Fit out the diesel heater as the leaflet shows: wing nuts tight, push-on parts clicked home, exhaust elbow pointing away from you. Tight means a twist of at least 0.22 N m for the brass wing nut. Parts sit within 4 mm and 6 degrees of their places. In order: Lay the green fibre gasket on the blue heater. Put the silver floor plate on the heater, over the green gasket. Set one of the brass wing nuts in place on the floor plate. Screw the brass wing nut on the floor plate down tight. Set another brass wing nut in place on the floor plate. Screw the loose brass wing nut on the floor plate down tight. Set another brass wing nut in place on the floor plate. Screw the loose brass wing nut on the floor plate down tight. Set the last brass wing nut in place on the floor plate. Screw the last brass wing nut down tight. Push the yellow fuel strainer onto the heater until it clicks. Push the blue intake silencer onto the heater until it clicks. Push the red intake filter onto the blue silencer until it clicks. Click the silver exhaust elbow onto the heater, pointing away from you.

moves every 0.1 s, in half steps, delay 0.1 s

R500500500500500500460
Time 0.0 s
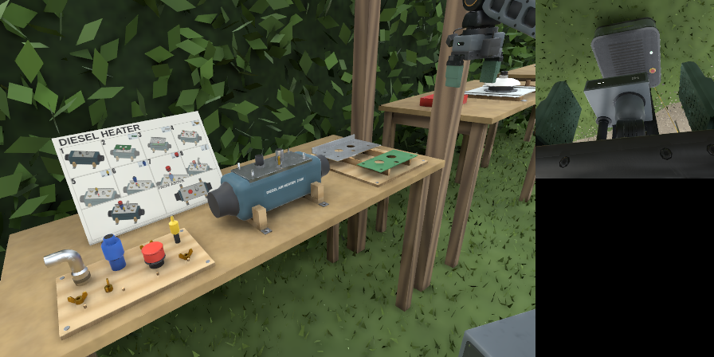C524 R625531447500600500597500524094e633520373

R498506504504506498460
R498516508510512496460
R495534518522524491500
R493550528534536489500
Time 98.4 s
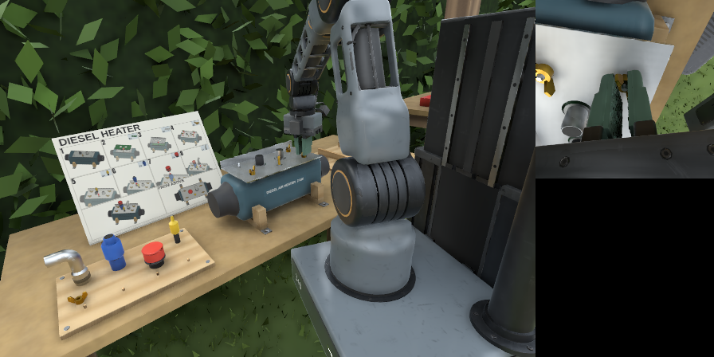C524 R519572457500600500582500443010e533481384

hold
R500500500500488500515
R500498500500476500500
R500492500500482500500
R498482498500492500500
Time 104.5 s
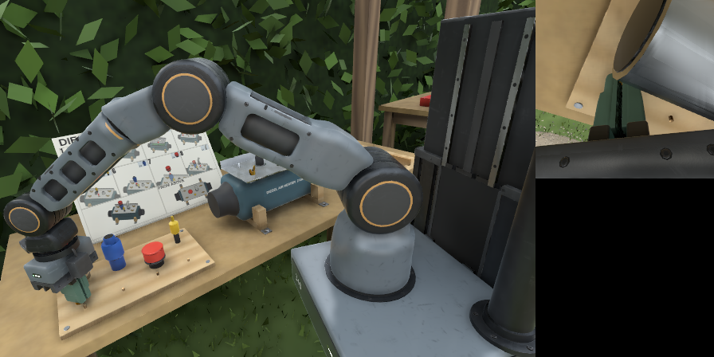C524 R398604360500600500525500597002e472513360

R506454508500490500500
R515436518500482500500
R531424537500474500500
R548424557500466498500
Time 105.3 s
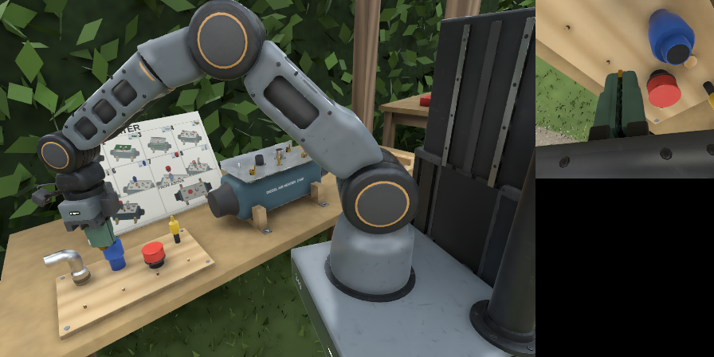C524 R414581379499600500488500599002e491493368

R583470598500458498500
R585470599500458500500
R585470599500458500500
R585470599502458500500
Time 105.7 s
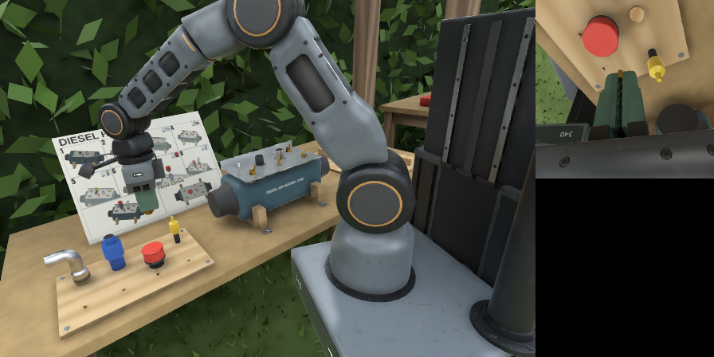C524 R431574399500600499458501591002e504486373

R583470598502458498500
R583470598500460498500
R583470600500460500500
R585470599500458500500
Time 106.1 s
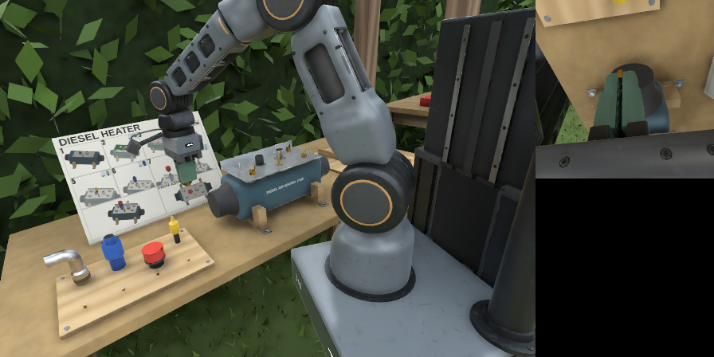C524 R449568419500600499433501574002e514483377

R583472598502458500500
R579476592502462498500
R566488580502466498500
R552502564500472500500
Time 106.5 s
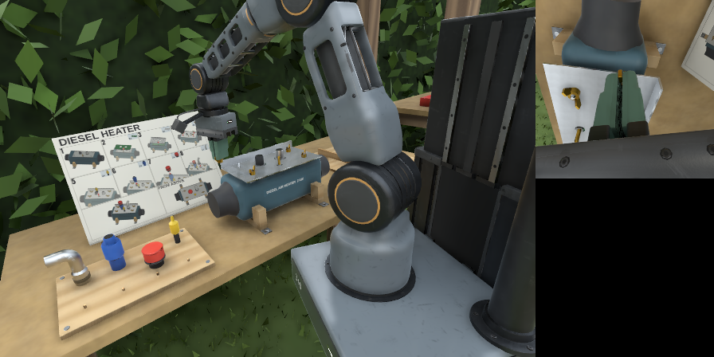C524 R466562439500600499415500552002e519483381

R533512541500482500500
R519512521502490500500
R506508508
hold
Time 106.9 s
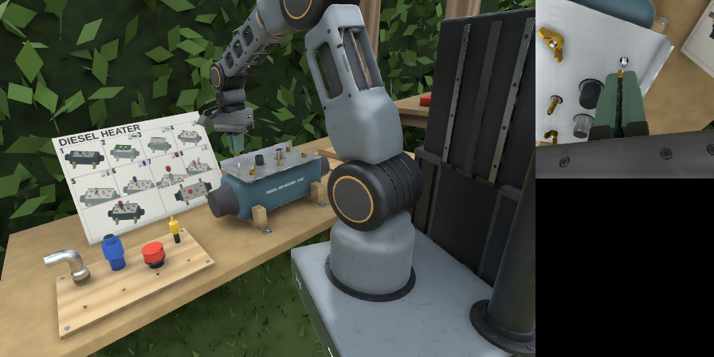C524 R473564446500600500409500541002e520483383

hold
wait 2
R500504500
R500510498
R500512498
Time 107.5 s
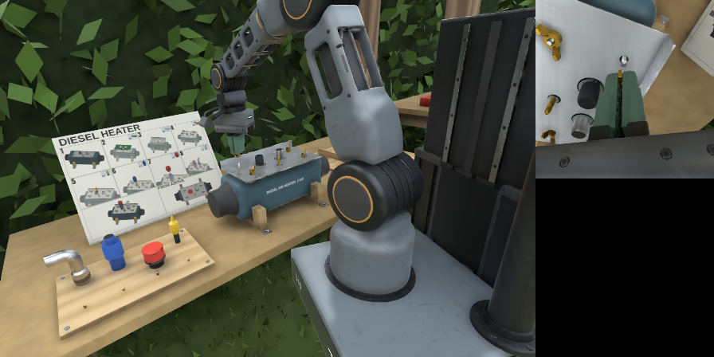C524 R473565446500600500409500541002e520483384

R498512500
R500512500
R500512500
R500512500
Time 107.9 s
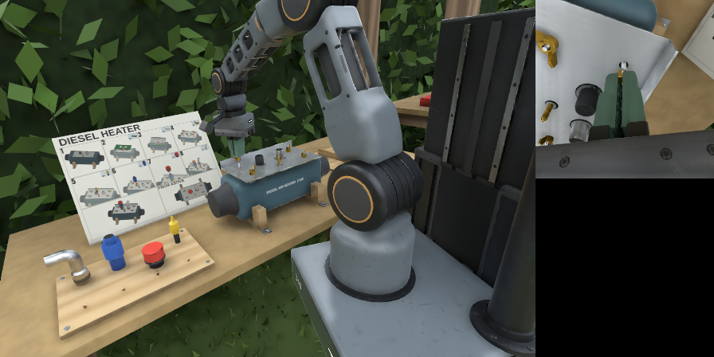C524 R473567446500600500409500541002e519484384

R500512500
R500512500
R500510500
R500510500
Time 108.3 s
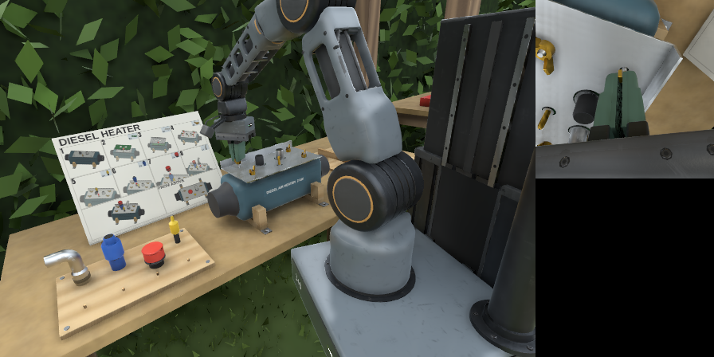C524 R472570446500600500409500541002e518484385

R500508500
hold
R500500500
hold
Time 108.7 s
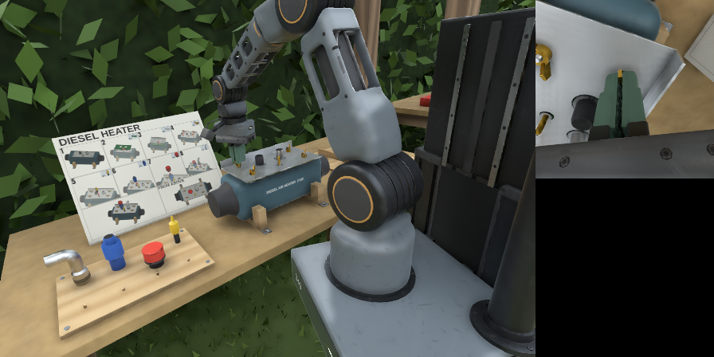C524 R472571446500600500409500541002e518484385

hold
R502500500500532500500
R502500498500578500500
R504500498500608498500
R502500498500614498500
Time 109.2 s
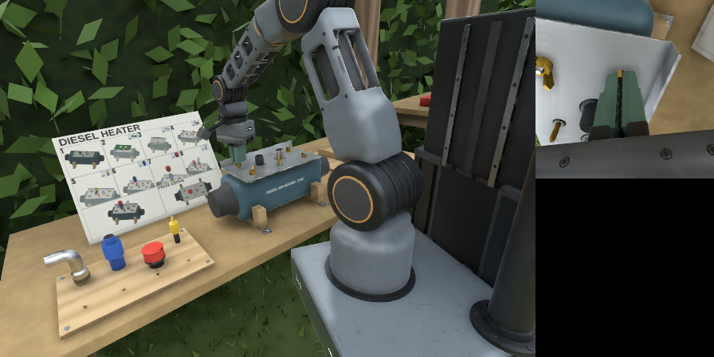C524 R473571446500600500430500571002e518484385

R502500496500614500500
R502500496500616500500
R500500496500616498500
R500500496500616498510
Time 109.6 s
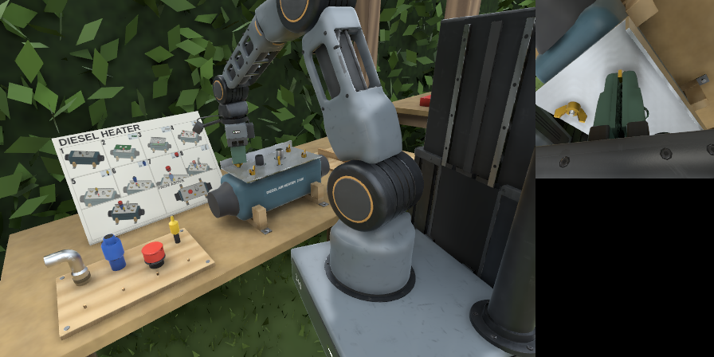C524 R473571445500600500506500600002e519484385

R500500496500616498506
R498500498500614498508
R498500498500582500500
R498500498500536500500
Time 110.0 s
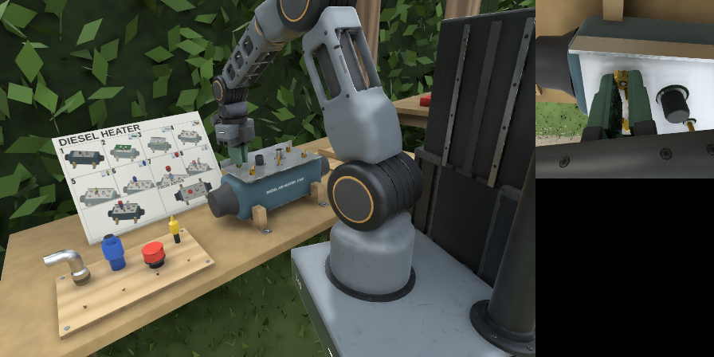C524 R473571445500600500577500564010e519484384

R500494500490508492500
R500486500475500483500
R498482502465500475500
R500480502461500473490
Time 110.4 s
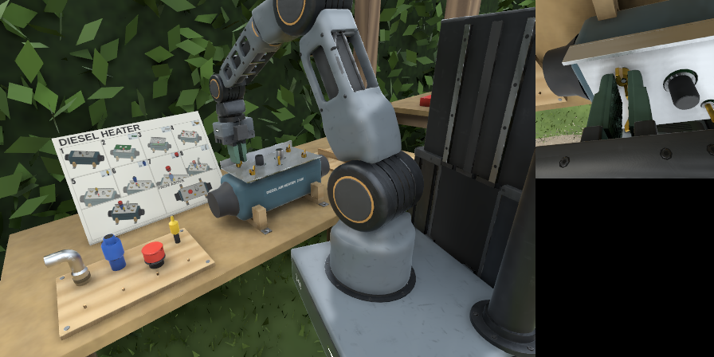C524 R473569444508599489582500558010e514487390

R508484508459500471500
R520488515459500471500
R525494517465500475500
R522496513473498481500
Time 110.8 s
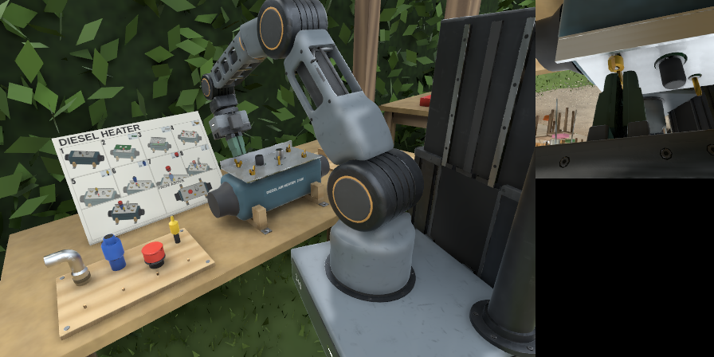C524 R475566447527588461582500557000e508497402

R514498506484498488500
hold
hold
R506510490
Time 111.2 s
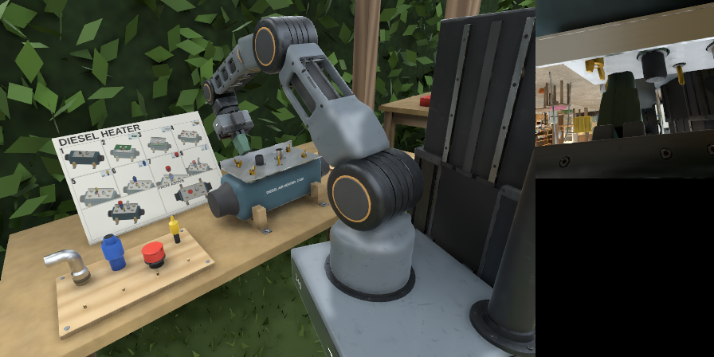C524 R478566448533582453581500558000e506500405

R513520478
R511514464
R501504456
R485500462
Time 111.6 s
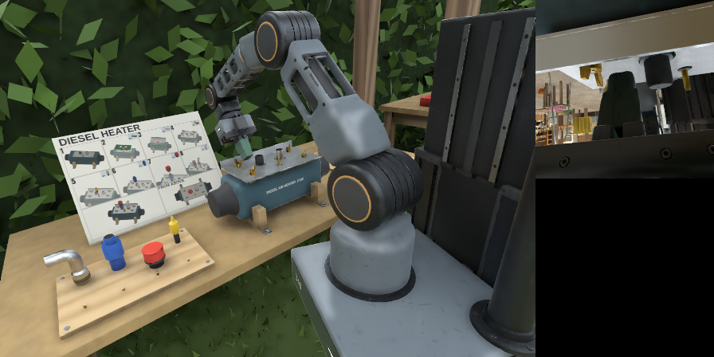C524 R479568442534582453581500558000e508496401

R473500475
R460500485
R456500495
R462502509
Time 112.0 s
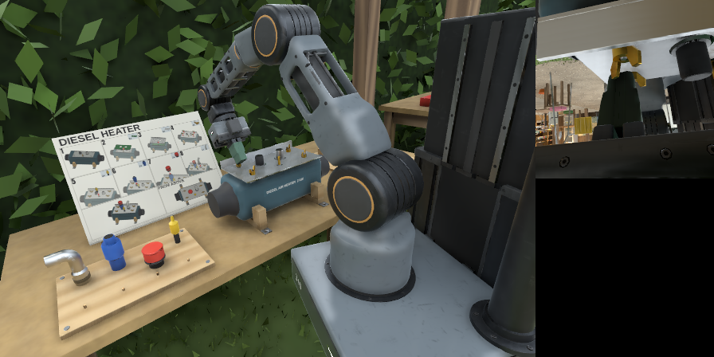C524 R473568438534582453581500558000e505497400

R477502523
R491502536
R501504542
R513502538
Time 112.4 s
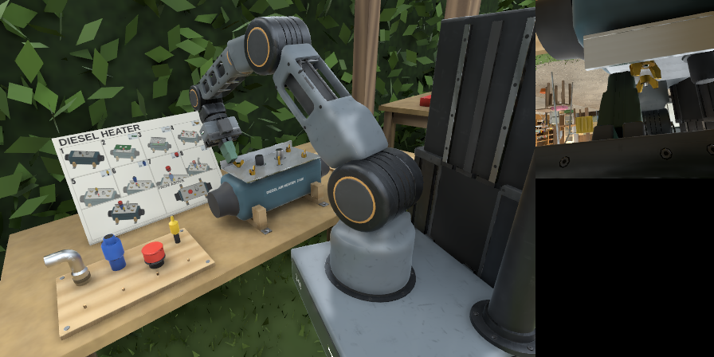C524 R469568443534582453581500558000e502502404

R527500525
R539500517
R544502509
R536502495
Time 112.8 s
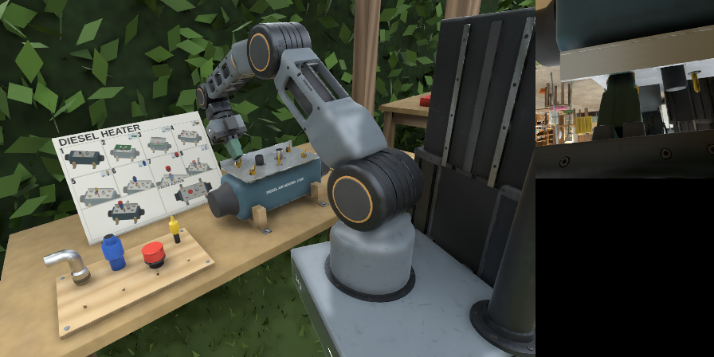C524 R475568447533582453581500558000e505501405

R525500479
R515502466
R505502456
R487502460
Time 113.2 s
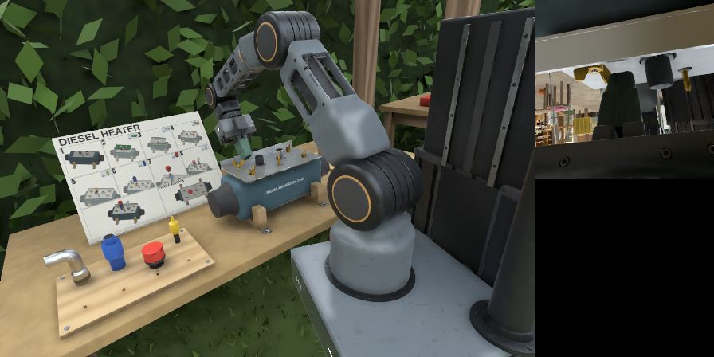C524 R479569443533582453581500558000e508496401

R471498473
R460500485
R456500495
R462502509
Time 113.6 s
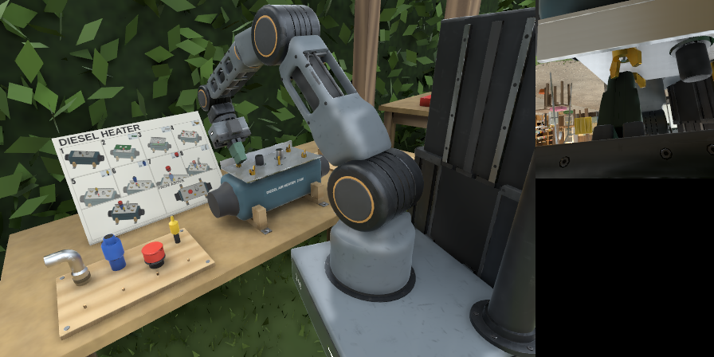C524 R473568438534582453581500558000e505497400

R477502523
R491502534
R501502542
R513502536
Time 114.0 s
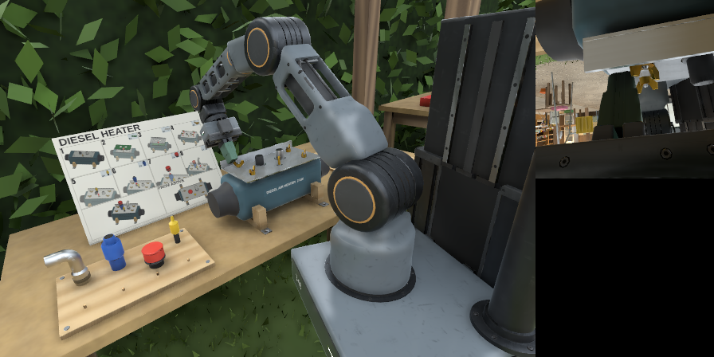C524 R469568443534582453581500558000e502502404

R525500525
R539500517
R546502511
R538502495
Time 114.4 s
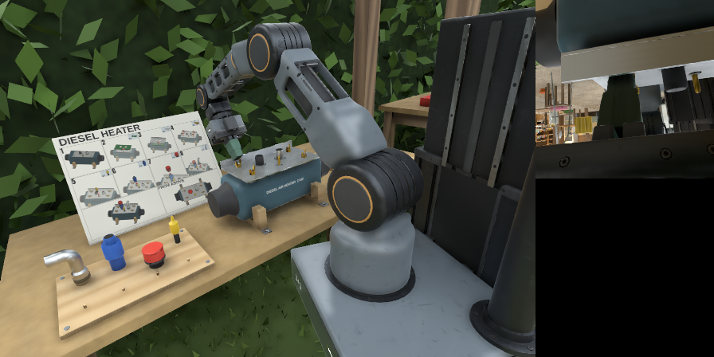C524 R475569447533582453581500558000e505501405

R523502479
R513502464
R505502454
R489502460
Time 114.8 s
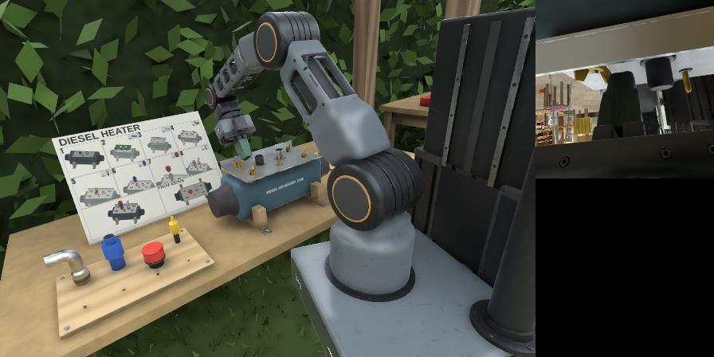C524 R479569443533582453581500558000e508496401

R471500473
R460500485
R456500495
R462502509
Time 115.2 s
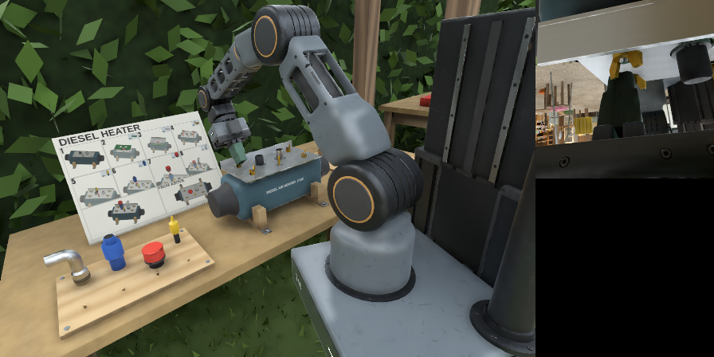C524 R473569438534582453581500558000e505497400

R475502521
R489502534
R501502542
R515502536
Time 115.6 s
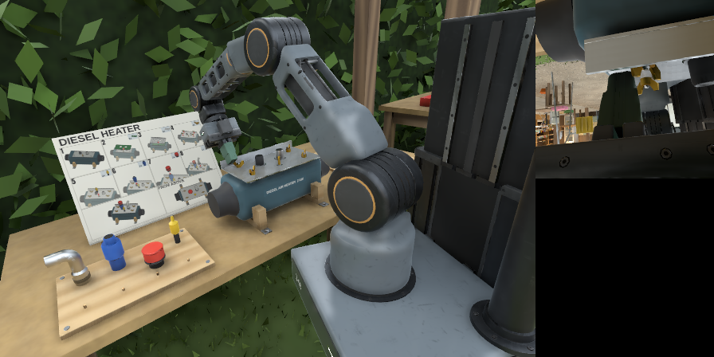C524 R469569443534582453581500558000e502502404

R527500525
R539500517
R546500513
R538502495
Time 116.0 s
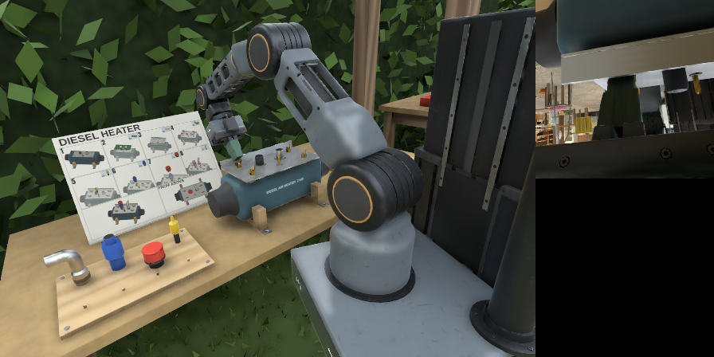C524 R475569447533582453581500558000e505501405

R523502479
R513502464
R505502454
R489502460
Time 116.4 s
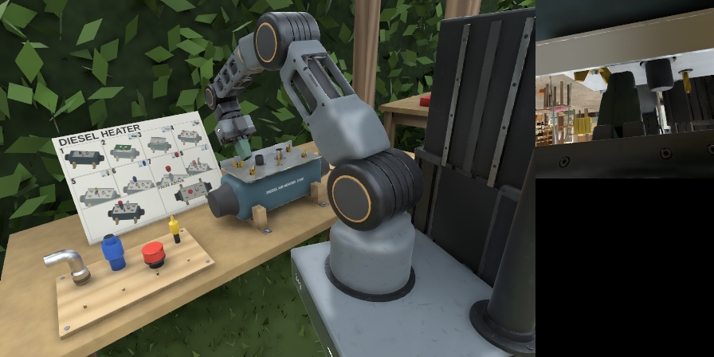C524 R479569443533582453581500558000e508496401

R471500475
R460500485
R454500493
R462500509
